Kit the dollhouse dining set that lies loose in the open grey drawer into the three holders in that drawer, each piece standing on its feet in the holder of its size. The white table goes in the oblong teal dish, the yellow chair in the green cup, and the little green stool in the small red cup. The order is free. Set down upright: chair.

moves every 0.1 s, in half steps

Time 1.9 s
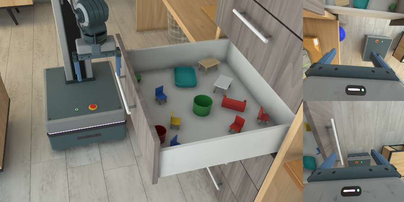C542 R464649442500600500403500474110e411552504 L534624561500600500404500474110e553543646

R495496504 L499496502500500500460
R495494504 L498498499500500500460
Re497514508 L497500493500498500460
R493492503 L493504481503494499500
R492492502 L492508467506488501500
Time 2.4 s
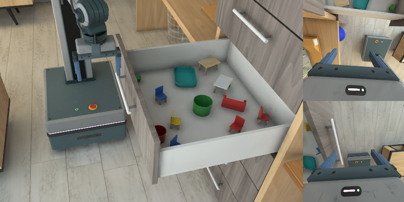C542 R464648442500600500403500474110e411554505 L534625560500600500404500473091e551548646

R491490499 L488514448508484503463
R492488497 L485520429511478505500
R492488495 L481524410513474506500
R492486495 L477528394516470505500
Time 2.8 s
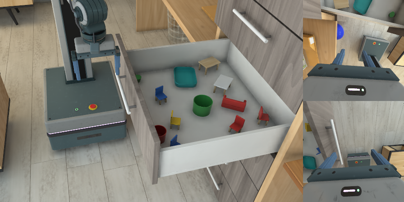C542 R463647442500600500403500474110e410556506 L532628550497600506407500462054e536575637

R491484492 L475532383516466508500
R490484494 L472534376518464509500
R488482493 L470534375517464511500
R488482493 L470532375517464511500
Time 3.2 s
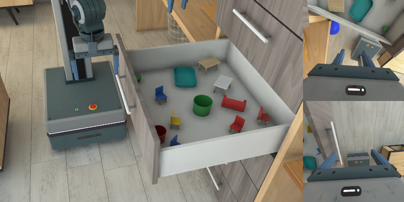C542 R462645440500600500403500474110e409558506 L529634530490598514417499444054e517595610

R488480493 L473532374516464512500
R489480491 L473532374516464512500
R489480491 L471536373513464513500
R489478491 L469538377513464513500
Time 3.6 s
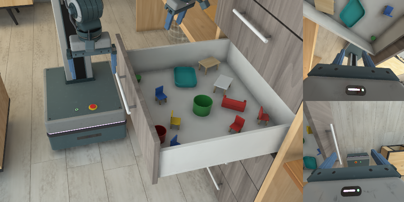C542 R461643438500600500403500474110e409558506 L524640509479596521430500428054e507598583

R489478491 L459552392512464515500
R488478493 L448570413512464515500
R486478491 L434588447509464515500
R486478491 L426598479509462515500
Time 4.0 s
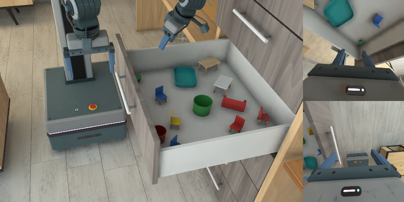C542 R460640435500600500403500474110e408558506 L517651493466591522446500416054e502594565

R488478493 L425602503507464516500
R488478493 L426600513507464516500
R489480491 L434590515505468515500
R489482491 L442576513504472512500
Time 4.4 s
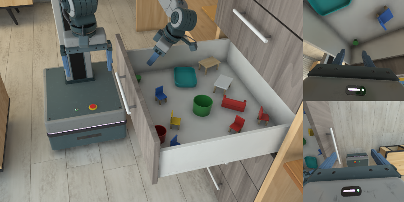C542 R458637433500600500403500474110e407558505 L505668494454587518464500407054e497595565

R489482491 L456558510503480511500
R490484494 L469540509500486507500
R490484494 L482522505
R490484496 L488510504
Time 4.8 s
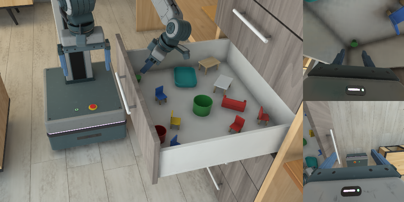C542 R457635431500600500403500474110e407557504 L499676495448584514473500404054e495596565

R490486496 L493502503500498500500
R492488497
R494490499
hold
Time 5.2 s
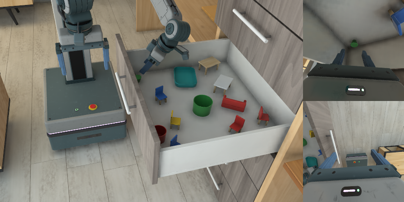C542 R457634430500600500403500474110e407556503 L499677495448584514474500403054e495596565

hold
R496494502
hold
hold
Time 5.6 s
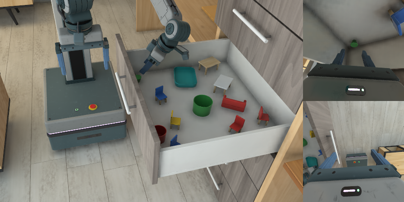C542 R457633430500600500403500474110e407556503 L499677495448584514474500403054e495596565

R495496504
hold
hold
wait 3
L496494502
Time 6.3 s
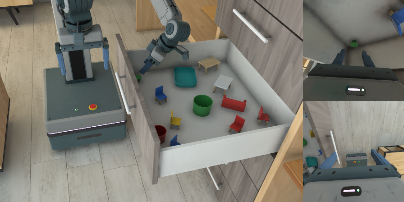C542 R457633430500600500403500474110e406556503 L499677495448584514474500403054e495596565

hold
hold
hold
L492508502
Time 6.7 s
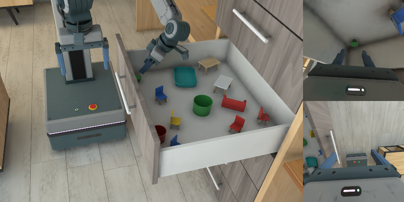C542 R457633430500600500403500474110e406556503 L498677495448584514474500403054e495597566

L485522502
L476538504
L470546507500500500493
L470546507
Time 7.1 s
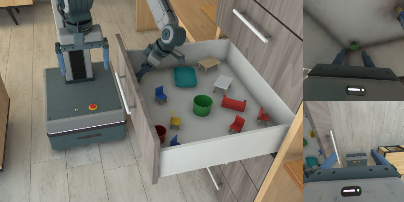C542 R457634430500600500403500474110e407556503 L495683496447584514474500403054e493596564

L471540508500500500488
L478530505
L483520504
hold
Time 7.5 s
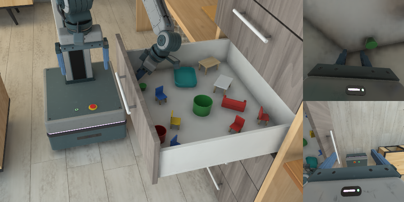C542 R457633430500600500403500474110e407556503 L492689496447584514474500403042e492595561

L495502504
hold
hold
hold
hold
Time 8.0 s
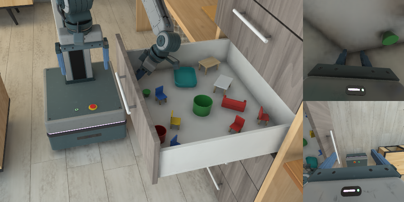C542 R457633430500600500403500474110e407556503 L491689496447584514474500403042e491595561

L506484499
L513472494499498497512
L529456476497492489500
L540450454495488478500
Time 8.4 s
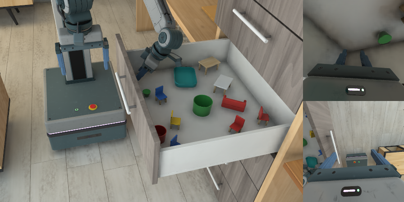C542 R457634430500600500403500474110e407556503 L495685494450586512476500403042e492596562

L547448428494482468500
L545454413492480464500
L539462411493480465500
L533470421495484471500
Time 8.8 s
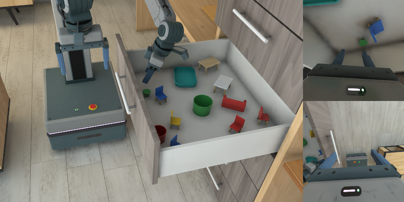C542 R457633430500600500403500474110e406556503 L502678481466594505487500401054e491594559

L524478442498488477500
L516484463498492485500
L508490479
hold
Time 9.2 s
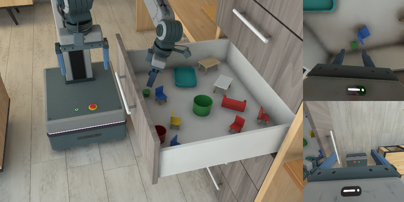C542 R457634430500600500403500474110e407556503 L505676474473596502491500400054e491592554

L499494497
hold
hold
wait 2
L496508502501496498500
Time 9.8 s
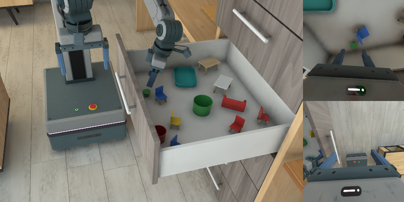C542 R457634430500600500403500474110e407556503 L505676474474596502491500400054e491591553

L492520502501492498500
L487538501500488500500
L484550499500484500500
L486550500
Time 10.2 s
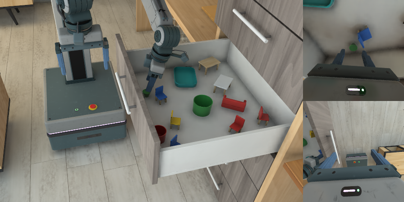C542 R457633430500600500403500474110e407556503 L503683474474596501498500400054e490590551

L487542501498492499493
L490530501
L491520504498500499488
L493510503500500500500
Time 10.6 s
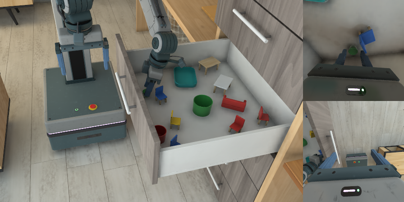C542 R457633430500600500403500474110e407556503 L502689474474597500500500400042e490588547

L496504502
L496502502
hold
hold
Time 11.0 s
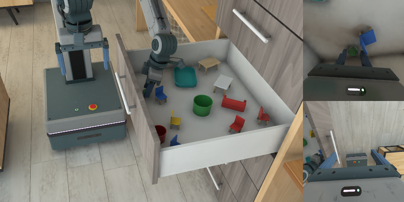C542 R457634430500600500403500474110e407556503 L502690474474597500500500400042e490586545

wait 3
L498494503
L498492503
hold
hold
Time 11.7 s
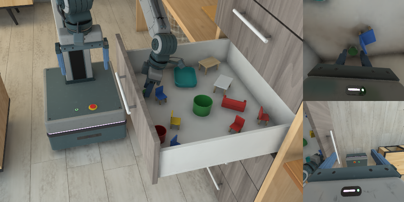C542 R457634430500600500403500474110e407556503 L502689473474597500500500400042e490587546

hold
hold
L498496503500500500497
hold
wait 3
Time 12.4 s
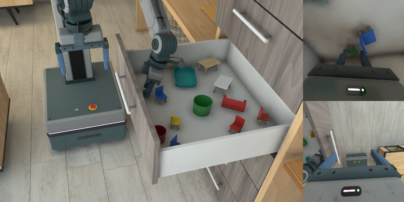C542 R457633430500600500403500474110e407556503 L502689474474596500500500400039e490587546

L496496502500500500497
hold
L496494502500500500497
hold
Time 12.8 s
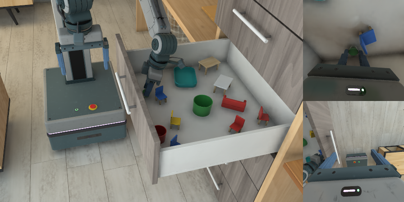C542 R457633430500600500403500474110e407556503 L501690474474596500500500400033e490586545

L498494503498500499497
hold
L498496503500500500497
hold
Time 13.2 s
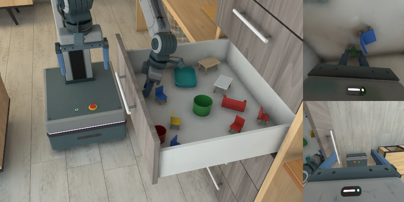C542 R457633430500600500403500474110e407556503 L501689474474597500500500400030e490587546

hold
hold
hold
L501490503
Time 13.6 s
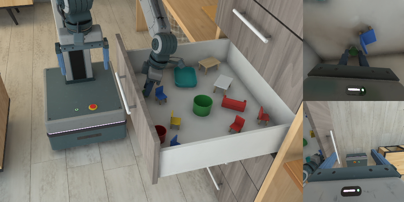C542 R457634430500600500403500474110e407556503 L501689474474596500500500400030e490586546

L503480502
L508460503499496497500
L512440503499492497500
L519412503498486499500
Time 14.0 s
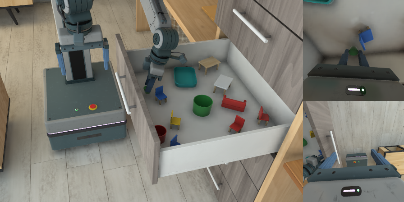C542 R457634430500600500403500474110e407556503 L503683474474597499503500400030e490590551

L527390503500480500500
L532372501500474500500
L534362498500472500500
L534358491500470500500
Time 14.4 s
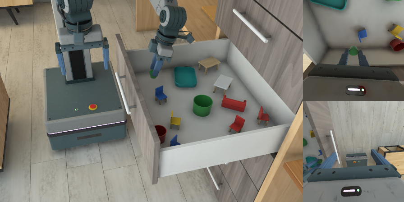C542 R457633430500600500403500474110e407556503 L509663473475597495517499401030e492595560

L534358479502470501500
L528366456502470501500
L525374433500470500500
L518386412500472500500
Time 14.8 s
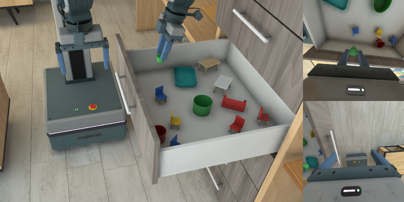C542 R457633430500600500403500474110e406556503 L514642466476597491533500406030e496592558

L514394398500472500500
L511400391500472500500
L514402388500470500500
L514402388500470500500
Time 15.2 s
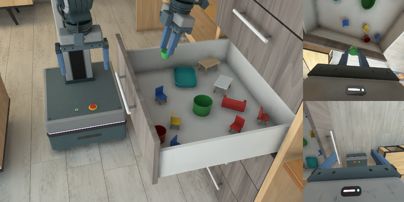C542 R457634430500600500403500474110e406556503 L516626448477597488548500412030e498581542

L513402390500470500500
L510404393498472499500
L510408398498472499500
L509422414498476499500
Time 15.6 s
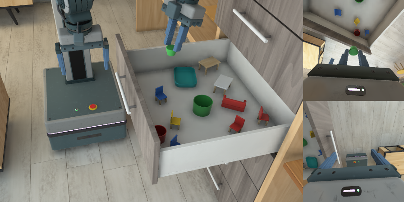C542 R457634430500600500403500474110e407556503 L518612430479597484562500421030e499564526

L506436430498482499500
L503456454498488499500
L500470474
L499482490500496500500
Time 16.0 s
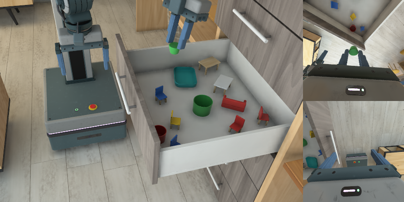C542 R457634430500600500403500474110e407556503 L519605422481597483567500426030e499550518

hold
hold
hold
hold
L496496502
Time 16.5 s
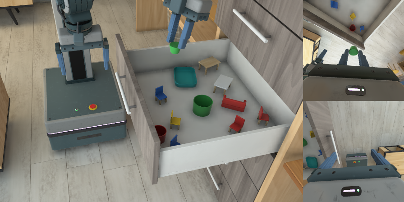C542 R457634430500600500403500474110e407556503 L519604421481597483567500426030e499548517

hold
hold
L497496505
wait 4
L496496507
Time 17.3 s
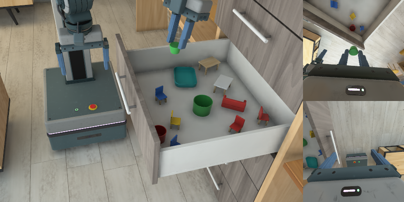C542 R457634430500600500403500474110e407556503 L519604421481597483567500426030e499548517

hold
hold
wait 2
R495498504 L497498505
R495504504e500498493 L497504505e500498496
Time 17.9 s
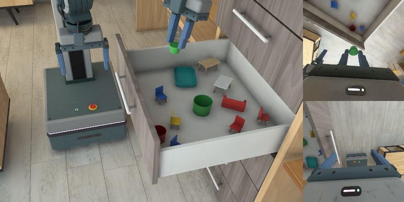C542 R457634430500600500403500474110e407556503 L519605421481597483567500426030e499548517

R495512504e500508493 L497512505e500506496
R497524505e499522494 L497524505e500518496
R497534505e500530493 L496534502e500528496
R497546505e500540493 L496546502e500538496
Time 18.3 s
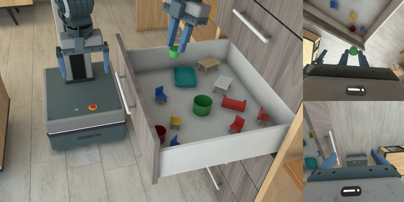C542 R457638430500600500403500474110e407560503 L519609421481597483567500426030e499552517

R495556504e499544490 L496556502e500544496
R495564504e499540487 L498564503e501546494
R495566504e500536486 L498566503e501546494
R495564504e500538486 L497564505e500546496
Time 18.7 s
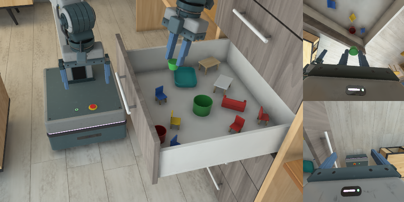C542 R457648430500600500403500474110e407569502 L519619421481597483567500426030e499562517

R495558504e499544490 L497558505e500546496
R495554504e500548493 L497554505e500548496
R497552505e499552494 L497554505e500548496
R496554507e500552496 L496554502e500548496
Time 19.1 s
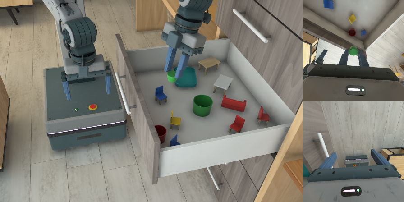C542 R457658430500600500403500474110e407578502 L519629421481597483567500426030e499571517

R496554507e500552496 L496556502e500548496
R495556504e499550494 L496556502e500548496
R495556504e500550493 L497556505e500548496
R495556504e500548493 L497556505e500548496
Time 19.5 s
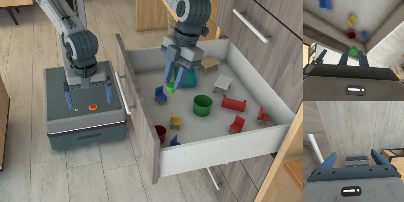C542 R457668430500600500403500474110e407588502 L519639421481597483567500426030e499581517

R497554505e500548493 L497554505e500548496
R497554505e500548493 L498554503e500548496
R497554505e499552494 L498554503e500548496
R495554504e499554497 L498554503e500550496
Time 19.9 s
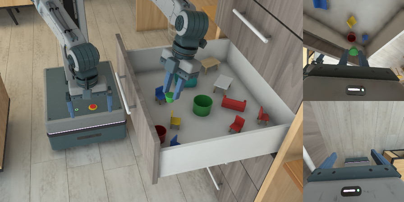C542 R457678430500600500403500474110e407597502 L519649421481597483567500426030e499591517

R495554504e499554494 L498556503e500550496
R495556504e499552494 L498556503e500550496
R495558504e500550493 L497558505e500550496
R495554504e499552494 L498554503e500550496
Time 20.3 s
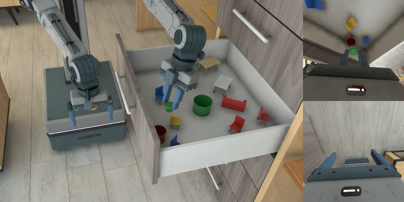C542 R457688430500600500403500474110e407607502 L519659421481597483567500426030e499601517

R497554505e500552496 L495556504e500550496
R497554505e500552496 L496554502e500550496
R497552505e499556497 L496552502e500550496
R495546504e499562502 L498546503e499552497
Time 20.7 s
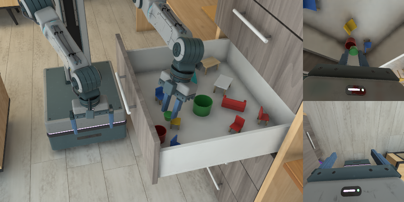C542 R457698430500600500403500474110e407617502 L519669421481597483567500426030e499611517

R495536504e498556503 L498536503e499544497
R497526505e499538502 L497524505e499530497
L497512505
hold
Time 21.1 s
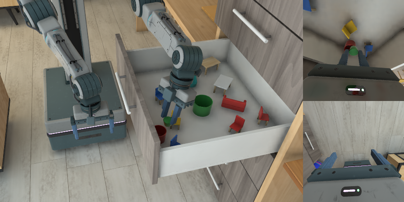C542 R457703430500600500403500474110e407626503 L519674421481597483567500426030e499618517

hold
L498498503
hold
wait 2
L490496501
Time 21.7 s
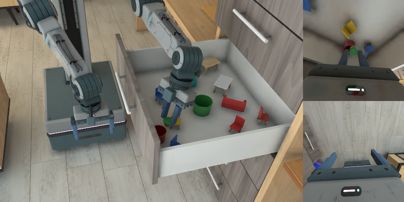C542 R457703430500600500403500474110e407626503 L519674421481597483567500426030e499618517

L481496497
L467498493
L460498492
L464498494
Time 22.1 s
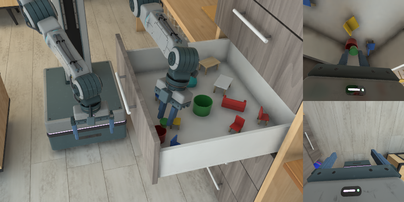C542 R457703430500600500403500474110e407626503 L516675420481597483567500426030e497618516

L472496496
L484496499
hold
L494496501
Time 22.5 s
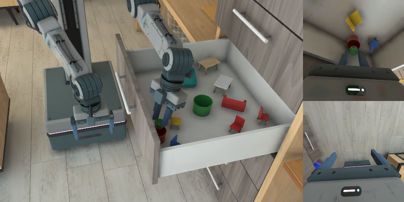C542 R457703430500600500403500474110e407626503 L512675419481597483567500426030e496618516

hold
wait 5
L498498503
hold
hold
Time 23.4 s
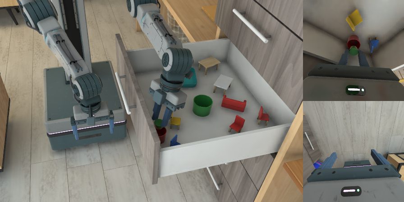C542 R457703430500600500403500474110e407626503 L512675419481597483567500426030e495618515

hold
L500508504
L500518504
L501530506
L500532504
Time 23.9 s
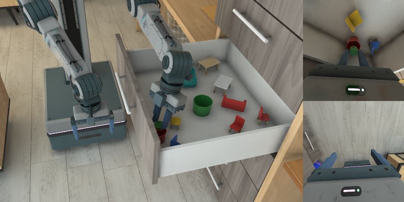C542 R457703430500600500403500474110e407626503 L512678419481597483567500426030e496617515

L500530504
L497522505
L497514505
L497506505498500499516
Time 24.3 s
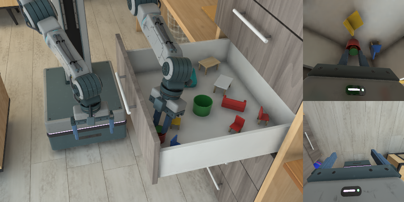C542 R457703430500600500403500474110e407626503 L513683419481597483567500426030e496616514

hold
hold
hold
L497498505
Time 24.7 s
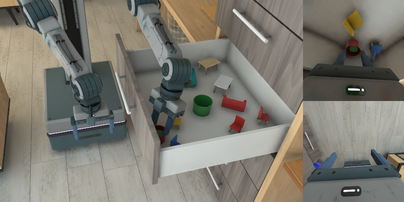C542 R457703430500600500403500474110e407626503 L513683419481597482567500426046e496616515

hold
hold
hold
L499488506
